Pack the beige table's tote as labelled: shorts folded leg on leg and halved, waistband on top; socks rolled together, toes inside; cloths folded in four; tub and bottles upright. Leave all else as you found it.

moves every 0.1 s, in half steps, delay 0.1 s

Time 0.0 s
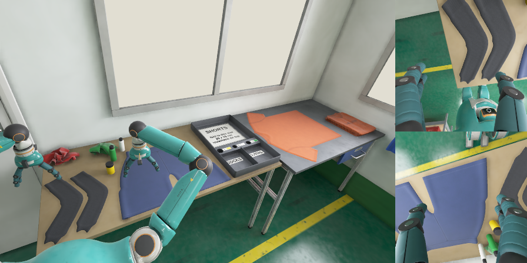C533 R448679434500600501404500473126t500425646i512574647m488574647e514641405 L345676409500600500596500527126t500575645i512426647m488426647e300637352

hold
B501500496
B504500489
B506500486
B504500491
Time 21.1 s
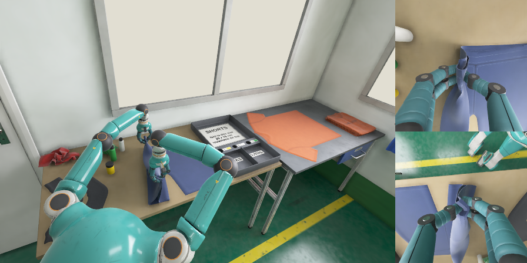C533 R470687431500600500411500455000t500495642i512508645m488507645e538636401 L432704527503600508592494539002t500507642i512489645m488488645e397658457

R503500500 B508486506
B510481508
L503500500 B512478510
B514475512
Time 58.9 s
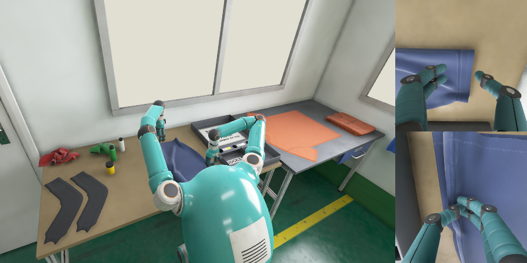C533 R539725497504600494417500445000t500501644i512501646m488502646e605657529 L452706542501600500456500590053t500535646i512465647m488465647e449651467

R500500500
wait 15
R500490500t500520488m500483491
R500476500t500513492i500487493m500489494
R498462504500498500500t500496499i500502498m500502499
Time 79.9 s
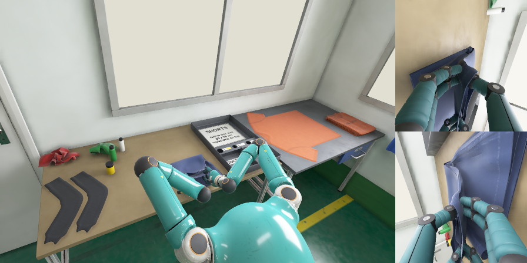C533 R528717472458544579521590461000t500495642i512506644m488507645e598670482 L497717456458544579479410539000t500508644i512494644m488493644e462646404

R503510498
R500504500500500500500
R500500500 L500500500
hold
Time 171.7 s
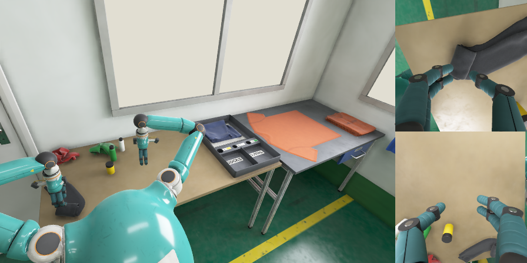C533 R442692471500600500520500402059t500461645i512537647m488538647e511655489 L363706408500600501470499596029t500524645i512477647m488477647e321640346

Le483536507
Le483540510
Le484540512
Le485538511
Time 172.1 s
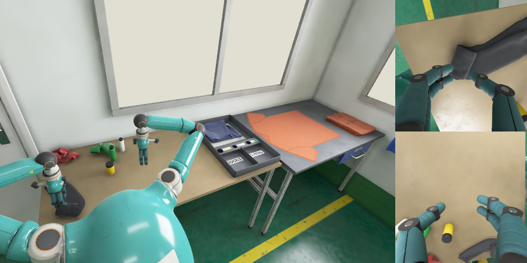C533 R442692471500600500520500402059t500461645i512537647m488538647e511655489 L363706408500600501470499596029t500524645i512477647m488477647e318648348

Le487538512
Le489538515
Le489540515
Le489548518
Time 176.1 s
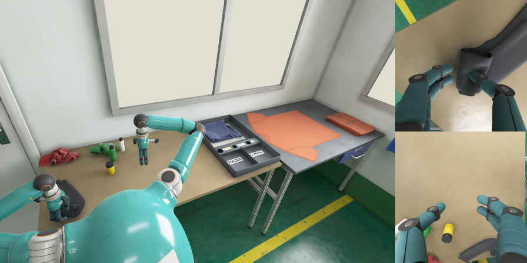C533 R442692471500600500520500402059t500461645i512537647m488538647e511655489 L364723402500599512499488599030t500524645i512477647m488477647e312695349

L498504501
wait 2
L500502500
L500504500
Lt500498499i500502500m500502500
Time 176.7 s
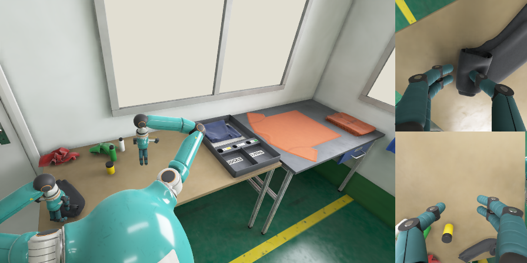C533 R442692471500600500520500402059t500461645i512537647m488538647e511655489 L363723402500599512499488599029t500524646i512477647m488477647e313696349

L500502503t500495498i500503499
L501502504t500497500i500502500
L501504504500500500500t500497499i500502499m500502499
L500502503t500492498i500506498m500506498
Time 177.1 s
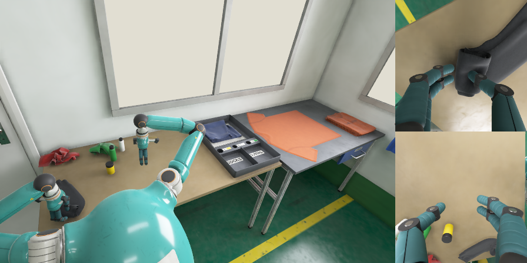C533 R442692471500600500520500402059t500461645i512537647m488538647e511655489 L363723402500599512498488599025t500521645i512479646m488479647e313696350

L500502503t500497500i500504500m500504500
L499502506t500495498i500504499m500504499
Lt500489496i500509498m500509498
L501502504t500480491i500516494m500516494
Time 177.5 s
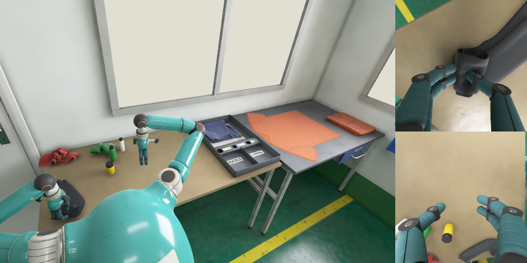C533 R442692471500600500520500402059t500461645i512537647m488538647e511655489 L363723403500599512498488599012t500514643i512485645m488485645e313697351

L501504504t500481492i500515494m500515494
L499502506t500486494i500512495m500512495
L499502506m500511496
L501502504t500489495i500511496
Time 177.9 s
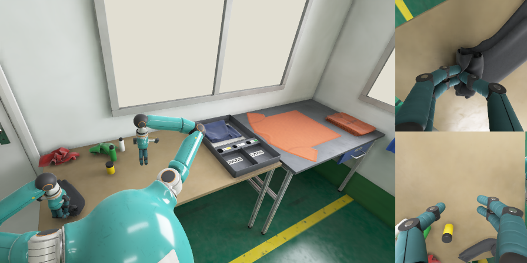C533 R442692471500600500520500402059t500461645i512537647m488538647e511655489 L363724404500599512499488599000t500504640i512492643m488491643e313697352

L501502504t500489495m500512496
L499502506t500488494m500512495
Lt500487494i500512495
L500504500i500513495m500513494
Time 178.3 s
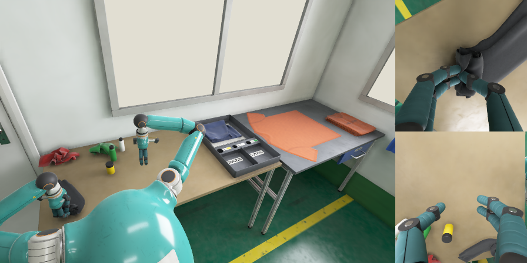C533 R442692471500600500520500402059t500461645i512537647m488538647e511655489 L363724405500599512498488599000t500504641i512492644m488492644e313697352

L500504500t500487493
hold
Lt500486492i500514494m500514494
L500504500
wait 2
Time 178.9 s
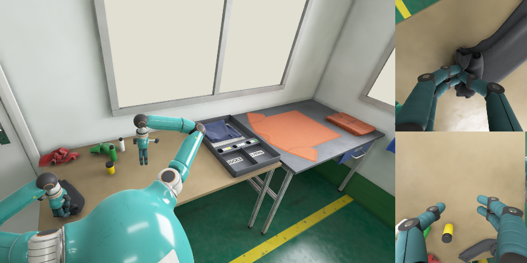C533 R442692471500600500520500402059t500461645i512537647m488538647e511655489 L363724405500599512499488599000t500504641i512492645m488492644e313698352

hold
L500496500494500499500
L500492503490500500500e497478517
L501488504484500499500e498462524
L501482504480500500500e500456530
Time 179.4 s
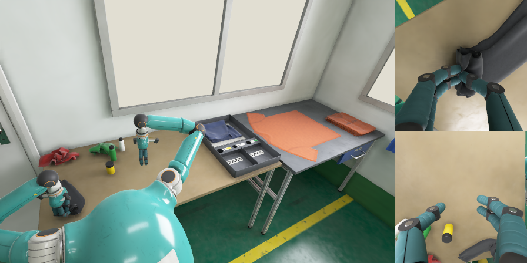C533 R442692471500600500520500402059t500461645i512537647m488538647e511655489 L363723406500600505498495600000t500504641i512492645m488492644e313693355

L501480504477500499500e502454533
L499482506477498499500e502460533
L499482506479498498500e505462531
L500482507479496498500e506462528
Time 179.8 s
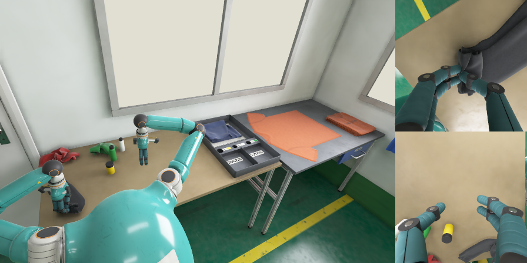C533 R442692471500600500520500402059t500461645i512537647m488538647e511655489 L363719406500599488498512599000t500504641i512492645m488493644e313684362

L499484513479492498500e506464528
L497486517480490497500e510468530
L497484520482490499500e509464526
L497486520482488499500e512468531
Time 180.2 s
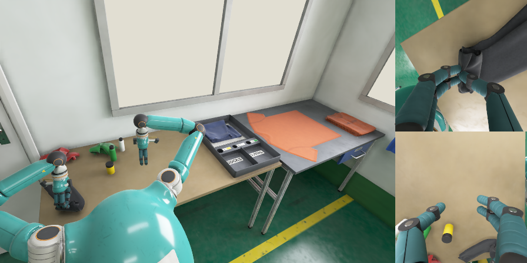C533 R442692471500600500520500402059t500461645i512537647m488538647e511655489 L363714410504596471490529595000t500504641i512493645m488493644e315676369

L495492521482488499500e512474531
Re500500500 L494494522480490497500e513472528
L494496522482488496500e513472525
L493500520483486497500e512476523
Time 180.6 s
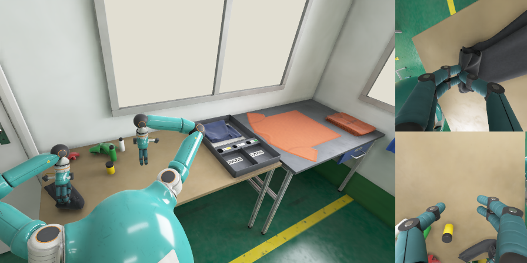C533 R442692471500600500520500402059t500461645i512537647m488538647e511655489 L362713414508591459483542589000t500504641i512493645m488493644e318670375

L491502521485486496500e512480523
L489500523485486496500e511484522
Re502496499 L488502521485486496500e514482522
L490506520484486495500e515484524
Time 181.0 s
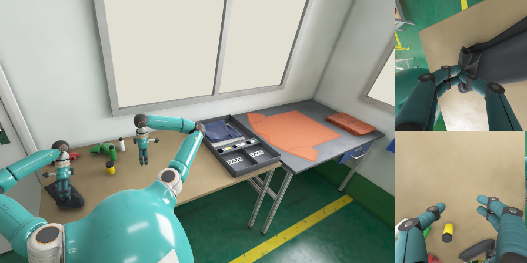C533 R442692471500600500520500402059t500461645i512537647m488538647e511655489 L360713418516585449475553581000t500504641i512493645m488493644e321666379

L489502523484486495500e515488524
L487504522485486496500e516490525
L485508521486484495500e514490519
L485512521488482494500e513492518
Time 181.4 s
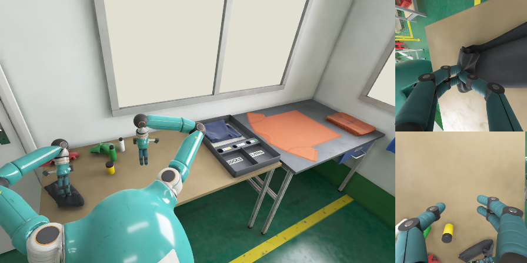C533 R442692471500600500520500402059t500461645i512537647m488538647e511655489 L358714423526577442469564571000t500504641i512493645m488493644e324664385

L483516520491482494500e511496519
L484518519491482494500e511500519
L487518512492486496500e510500517
L491512509494492499500
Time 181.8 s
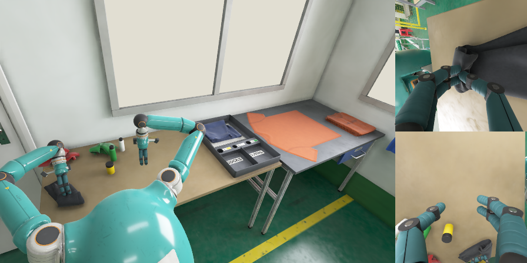C533 R442692471500600500520500402059t500461645i512537647m488538647e511655489 L355718427537571440463570561000t500504641i512493645m488493644e327663389

hold
hold
hold
hold
Lt500488494i500512495m500512495
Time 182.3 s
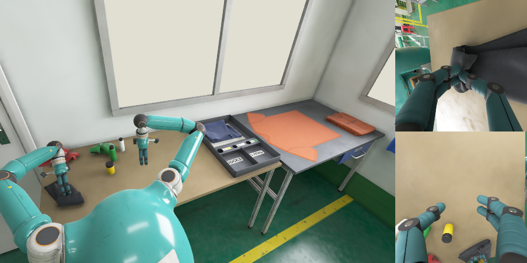C533 R442692471500600500520500402059t500461645i512537647m488538647e511655489 L354718427537571440462571560000t500505641i512493645m488493645e327664389

Lt500497499i500504498m500504498
L500498497t500509503i500494501m500494501
Lt500512504i500492502m500492502
Lt500517504i500488502m500487502
L500498500t500511502i500491501m500491501
L498500501504498502500t500505500i500495500
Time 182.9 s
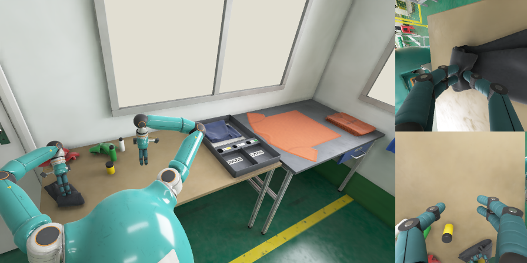C533 R442692471500600500520500402059t500461645i512537647m488538647e511655489 L354718427537571440462570560017t500518645i512484647m488484646e327663389

L497502502508496504500t500502500i500498500
L494504505513496508500i500499500
L492506506515494511500i500498500m500499500
L490506507517494513500t500501500
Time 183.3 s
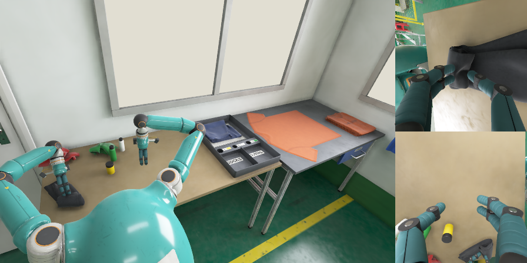C533 R442692471500600500520500402059t500461645i512537647m488538647e511655489 L353719428535577447458564564023t500521646i512481647m488480646e325661385

L490504507517494513500t500501500m500499500
L491502509518494511500m500499500
L491500509518494511500
L490498507517494513500
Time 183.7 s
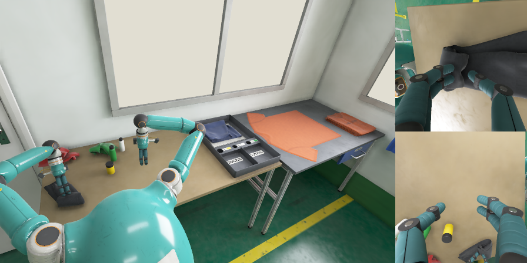C533 R442692471500600500520500402059t500461645i512537647m488538647e511655489 L351720430530587461448549570026t500522646i512479647m488479646e323658380

L490498507515494514500t500501500i500499500m500499500
L490498507517494513500
L492498506517496513500t500501500m500499500
L495496504517496513500e497480475
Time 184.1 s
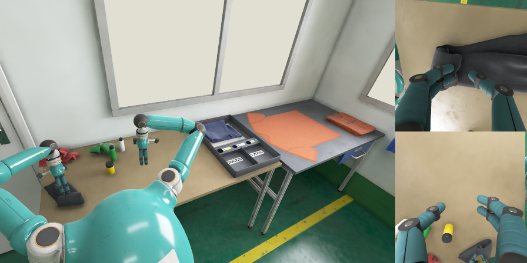C533 R442692471500600500520500402059t500461645i512537647m488538647e511655489 L349720432523593472442537573027t500523646i512478647m488478646e322655375

L498494501517494513500t500501500i500499500m500499500
L502486499515494514500
L505474496515494514500t500502500i500498500m500498500
L509466491515492514500i500499500
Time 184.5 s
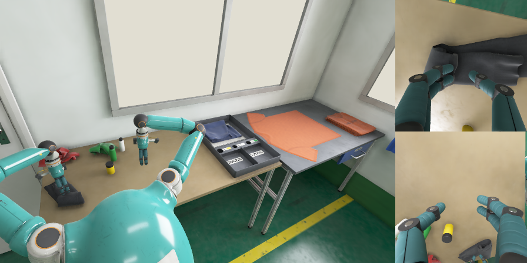C533 R442692471500600500520500402059t500461645i512537647m488538647e511655489 L349717432514598484436521574029t500524646i512477647m488478646e321650369

L511460487515492514500t500502500i500498500m500498500
L518460484514494512500i500499500
L526466478510494510500i500499500
L533474471509494509500
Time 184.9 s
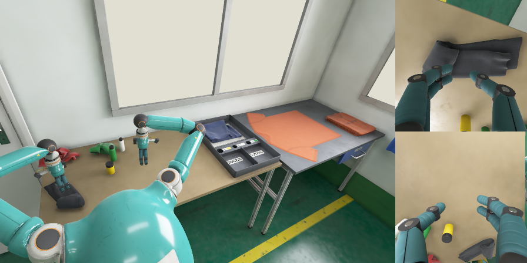C533 R442692471500600500520500402059t500461645i512537647m488538647e511655489 L352709429505600496430506572033t500525646i512476647m488476647e321645362

L536478468505496506500
L530486473502498503500e505480484
L518492484501498502500
L507496492
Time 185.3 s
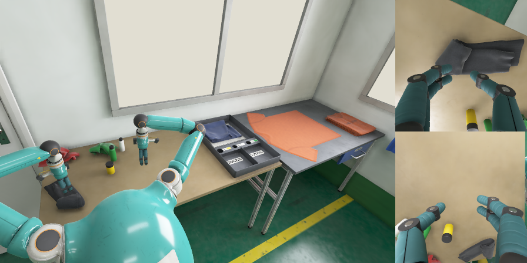C533 R442692471500600500520500402059t500461645i512537647m488538647e511655489 L358705423500600500428500570033t500526646i512476647m488476647e322641358

L502500499
hold
hold
hold
L502500493503506500500
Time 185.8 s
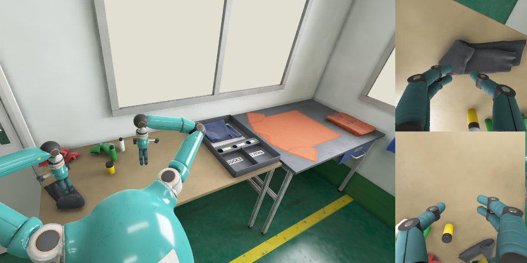C533 R442692471500600500520500402059t500461645i512537647m488538647e511655489 L359705423500600500428500569033t500526646i512476647m488476647e322641358

L507500485505514504500
L511502477508522504500
L510504473509528506500
L510508473509530506500
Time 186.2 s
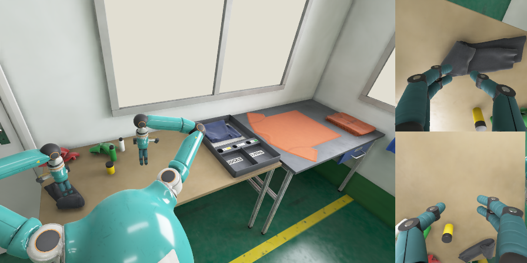C533 R442692471500600500520500402059t500461645i512537647m488538647e511655489 L360705419498600505438495578033t500526646i512476647m488476647e321641353

L511510477509530506500
L509514481509530506500
L505516484511530505500
L503518488511530505500
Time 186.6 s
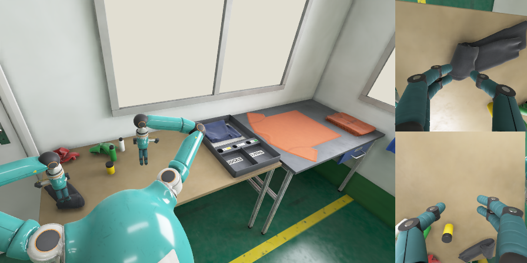C533 R442692471500600500520500402059t500461645i512537647m488538647e511655489 L362708415495599513458486590033t500526646i512476647m488476647e319644347

L503524490509530506500
L502544493506520505500e495514494
L500560497504510502500e495514504
L500552500e493520510
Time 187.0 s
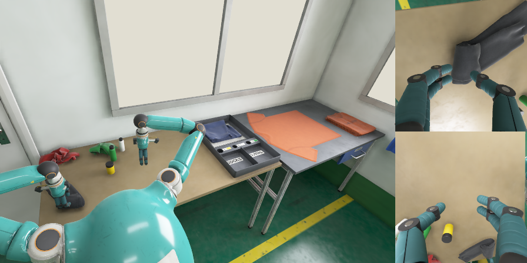C533 R442692471500600500520500402059t500461645i512537647m488538647e511655489 L363718413495598520476479595033t500526646i512475647m488476647e318647345

L500536500500502500500e493518510
L500518500e499504506
Le501500502
Lt500499500
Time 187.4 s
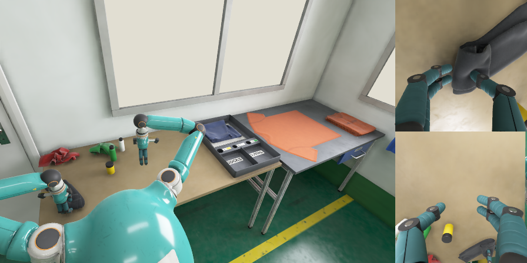C533 R442692471500600500520500402059t500461645i512537647m488538647e511655489 L363722413495598520477479595033t500526646i512475647m488476647e317649347

L500500500
hold
L500502500
L500504500
L500504500
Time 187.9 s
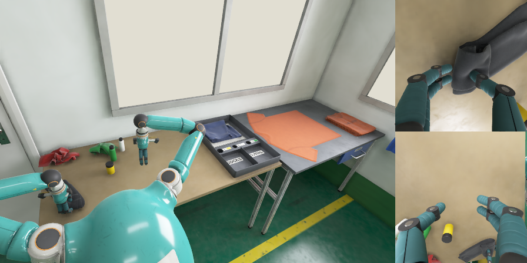C533 R442692471500600500520500402059t500461645i512537647m488538647e511655489 L363723413495598520476479595032t500525646i512475647m488476647e317649347

L501504502
L501504502
L498504501t500501500
L498504501
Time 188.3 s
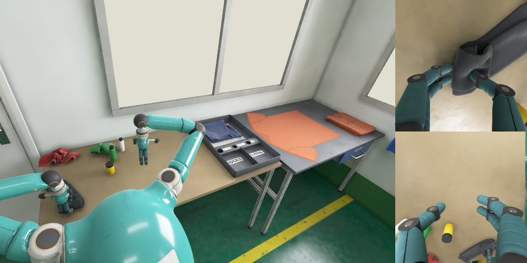C533 R442692471500600500520500402059t500461645i512537647m488538647e511655489 L363723413495598520476479595032t500525645i512475647m488476647e317650347

L500504500
hold
L500502500t500498500i500503500m500503500
L500502503t500494499i500505499m500504499
L498504504t500497500i500504500m500503500
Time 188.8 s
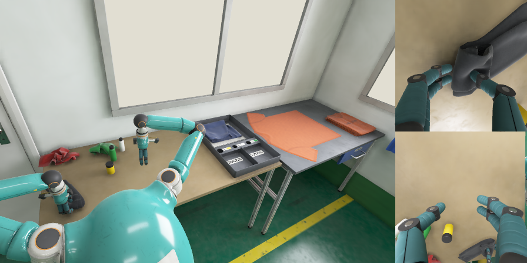C533 R442692471500600500520500402059t500461645i512537647m488538647e511655489 L363724414495598521476479595029t500523645i512477647m488477646e317650348

L499504506t500495499i500504499m500504499
L499502506t500487495i500510497m500510497
L498502504t500478491i500517494m500517494
L498502504t500479491i500517494m500517494
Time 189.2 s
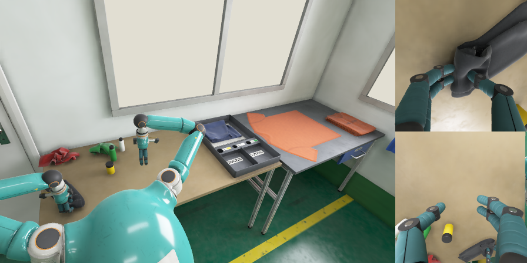C533 R442692471500600500520500402059t500461645i512537647m488538647e511655489 L362724415495598521476479595016t500516643i512483645m488483645e317650348

L498502504t500484493i500514495m500514496
L499504506t500485493i500513495
Lm500512496
L499502506t500484493i500513495m500513495
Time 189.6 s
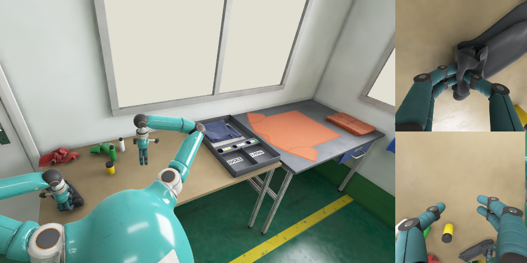C533 R442692471500600500520500402059t500461645i512537647m488538647e511655489 L362724416495598520476479595006t500511642i512488644m488488644e317650349

L499502506
L499502506
L499502506i500514495
L498504504i500515495
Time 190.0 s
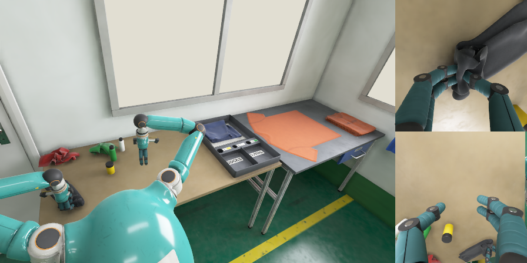C533 R442692471500600500520500402059t500461645i512537647m488538647e511655489 L362724417495598520476479595006t500510642i512487644m488488644e317650350

L498504504t500484492
Lm500514494
Lt500483492i500515494
hold
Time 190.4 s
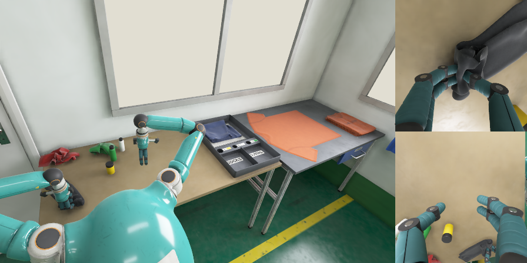C533 R442692471500600500520500402059t500461645i512537647m488538647e511655489 L362724417495598520476479595005t500510643i512488645m488488644e317650350

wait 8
L500500500
L498498501494500499500
L498496504489498498500
L498490504484498495500
L498484504478498494500
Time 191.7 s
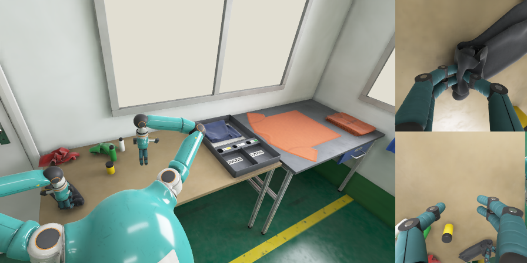C533 R442692471500600500520500402059t500461645i512537647m488538647e511655489 L362723417496599515475485596005t500510643i512488645m488488644e318649353

L496482505476498495500
L498482507478498494500m500514494
L496482505478496494500i500516493
L495482506478496494500m500515494
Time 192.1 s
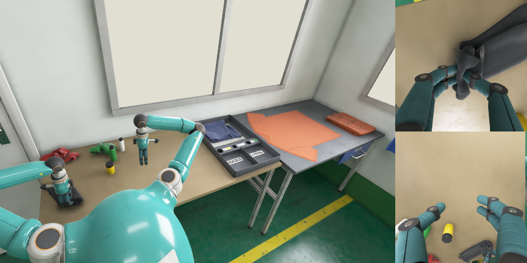C533 R442692471500600500520500402059t500461645i512537647m488538647e511655489 L361719418501600498473502596005t500510643i512487645m488488645e319648359

L494484509478494494500t500483491
L493484510480490493500
L490484510481486491500
L489484513482486493500
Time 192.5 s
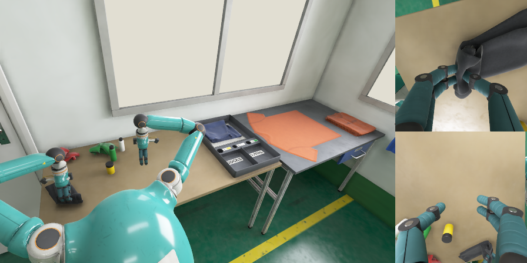C533 R442692471500600500520500402059t500461645i512537647m488538647e511655489 L360716419507598482468519593005t500510643i512488645m488488645e321648365

L488486514482488493500
L486490515482488493500
L486492515481486494500e511502532
L486494515480486493500e511504532
